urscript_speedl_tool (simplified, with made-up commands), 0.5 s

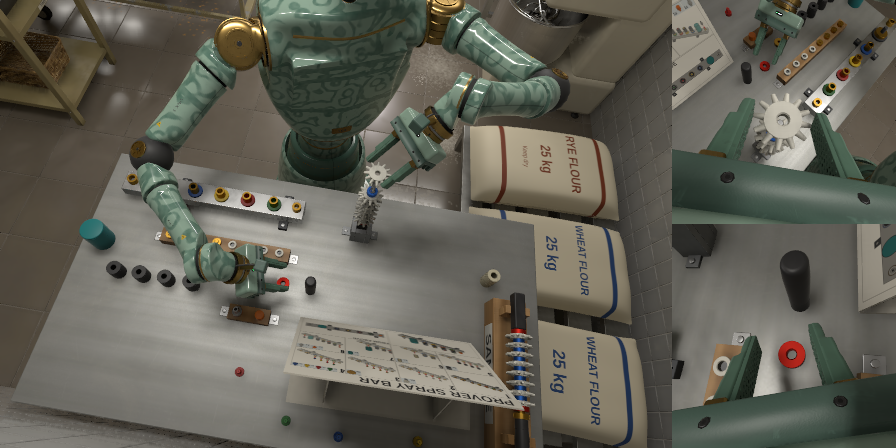R -68 969 295, 70 71 9, 12 0 -99, 46. L 135 709 441, -65 70 -30, -41 1 91, 55. Base. Camera 1029, 6 91 41, 100 -6 0

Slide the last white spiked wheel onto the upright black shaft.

right: speedl(in_tool([-0.054, 0.000, 0.052, 0.00, 0.00, 0.00]), a=5)
right: rq_move(147)
left: speedl(in_tool([-0.053, 0.000, 0.052, 0.00, 0.00, 0.00]), a=5)
left: rq_move(150)
set_base([0.000, 0.000, 0.000])
